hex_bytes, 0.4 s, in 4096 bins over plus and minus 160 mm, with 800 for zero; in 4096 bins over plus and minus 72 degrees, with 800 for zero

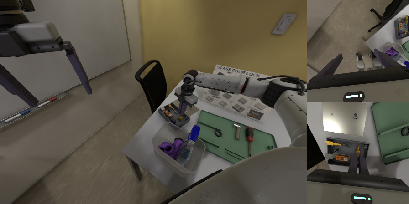R 183 509 444, 1 100 0, 55 0 -84, 7. L -266 189 233, 0 100 0, 92 0 39, 128. Base. Head -23 43. Camera 595, 0 68 73, 100 0 0

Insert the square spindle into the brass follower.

800804874800800800FF4800800800800800800000800800800800800
